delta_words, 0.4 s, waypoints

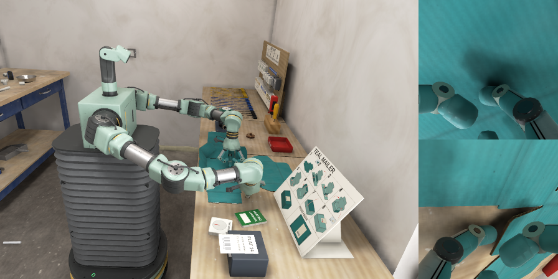R 216 710 1012, 12 81 58, 16 -59 79, 10, tips 0 1 146, 17 10 109, -17 9 109. L 150 705 1242, 1 100 -8, 0 8 100, 10, tips 0 -2 145, 17 -9 108, -16 -9 108. Base. Camera 721, 3 42 91, 100 -6 0

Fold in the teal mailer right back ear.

R right 1 down 2 away 7 tipaway 0 close 1t500498501i500500500m500500500 L left 1 down 19 away 3 tipaway 1 tipleft 1 open 19t500531511i500500500m500500500 B500500500
